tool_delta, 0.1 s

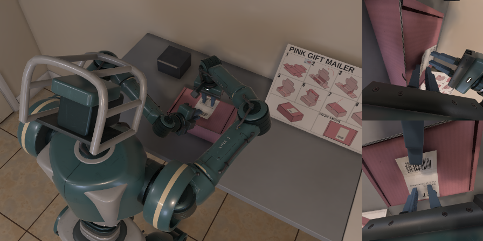R 108 1014 865, 4 100 7, -89 0 46, 25. L 62 1008 795, 59 50 63, 33 -87 37, 14. Base. Camera 1964, 0 80 60, 100 0 0

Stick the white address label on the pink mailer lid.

R500499501500500500499 L499490459504499501501 B500500500
